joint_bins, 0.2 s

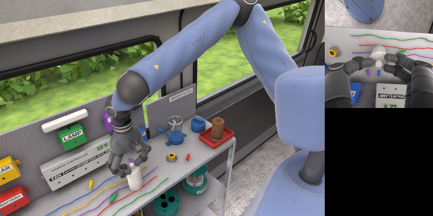R joints 142 0 -103 110 -57 44 117, 488 236 102, 0 0 -100, -1 100 0, 24, tips 0 -24 159, 15 22 160, -15 22 160. Torso joints 356. Camera -15 420 676, 70 -47 -54, -59 -80 -7

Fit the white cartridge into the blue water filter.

128 128 128 128 128 129 128 23 128 132 128 128 124 128 128 124 127 128
